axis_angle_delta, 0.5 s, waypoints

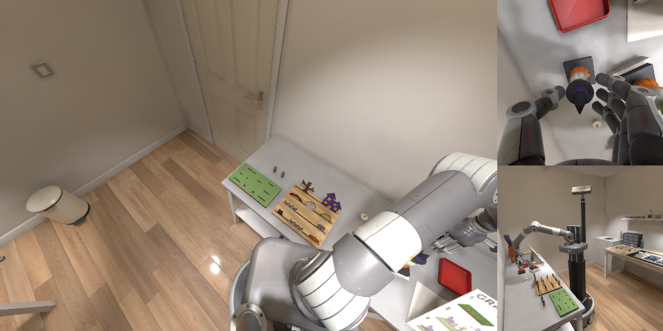R 397 -580 146, 0 0 -100, -75 67 0, 57, tips 0 -40 176, 30 36 178, 0 40 179, -30 36 178. Base. Camera 11 175 961, 56 14 -82, 25 -97 0

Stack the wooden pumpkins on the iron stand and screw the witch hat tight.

position: 0.0 -0.1 0.1; rotation: 0.00 0.00 1.00 64.3; gripper: 5.9; thumb: 0.0 -0.2 -0.1; index: 0.0 0.5 0.0; middle: 0.0 0.0 0.0; ring: 0.0 0.4 0.0
base: 0.0 0.0 0.0
